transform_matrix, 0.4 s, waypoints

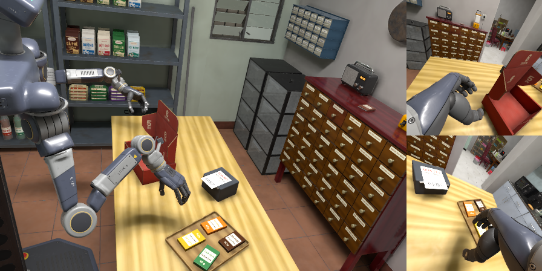R 462 -334 941, 4 -1 -100, 73 -68 4, 66, tips 15 6 124, 21 87 125, 4 88 125, -12 88 122, -28 90 109. L 536 235 999, -10 -76 -64, -99 13 0, 45, tips 15 -17 124, 21 -76 125, 4 -77 125, -13 -77 122, -27 -79 109. Base. Camera 23 -1070 1727, 50 70 -51, 85 -50 15
right matrix: 0.679 0.733 0.039 0.462 0.734 -0.680 -0.011 -0.334 0.018 0.036 -0.999 0.941; gripper: 0.066; thumb: 0.015 0.006 0.124; index: 0.021 0.087 0.125; middle: 0.004 0.088 0.125; ring: -0.012 0.088 0.122; little: -0.028 0.090 0.109
left matrix: -0.086 -0.991 -0.101 0.536 -0.637 0.133 -0.759 0.235 0.766 -0.001 -0.643 0.999; gripper: 0.045; thumb: 0.015 -0.017 0.124; index: 0.021 -0.076 0.125; middle: 0.004 -0.077 0.125; ring: -0.013 -0.077 0.122; little: -0.027 -0.079 0.109
base: 0.000 0.000 0.000

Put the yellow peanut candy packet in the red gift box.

right matrix: 0.926 0.377 0.008 0.471 0.377 -0.926 -0.008 -0.409 0.004 0.011 -1.000 0.937; index: 0.021 0.087 0.126; little: -0.027 0.089 0.109
left matrix: -0.086 -0.991 -0.102 0.536 -0.637 0.133 -0.759 0.235 0.766 0.000 -0.643 0.999
